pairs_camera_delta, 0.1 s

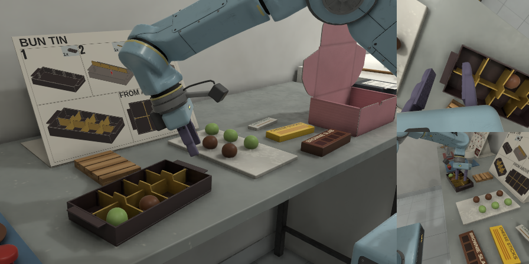R -11 31 764, 40 87 28, -6 33 -94, 47. Camera 369, 2 -94 -33

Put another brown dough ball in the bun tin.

position x=+10 y=-3 z=+12 rotation rx=+0.1 ry=-7.5 rz=-5.8
